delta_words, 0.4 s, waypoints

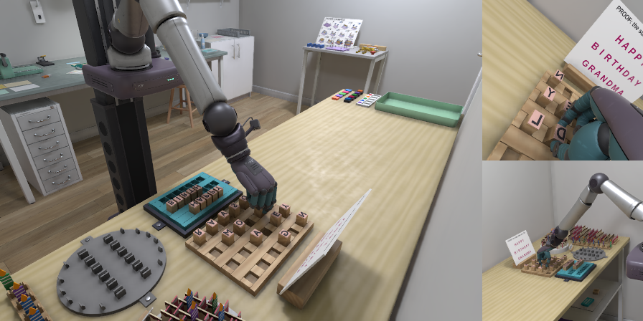R 56 462 556, 0 100 0, 78 0 -63, 5, tips 14 33 123, 16 62 125, 7 43 69, -10 40 62, -21 40 56. Camera 503, 1 51 86, 100 -2 0

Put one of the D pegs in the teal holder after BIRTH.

R left 4 up 41 away 3 close 5t506537481i506464480m500500495r500501496l500501497
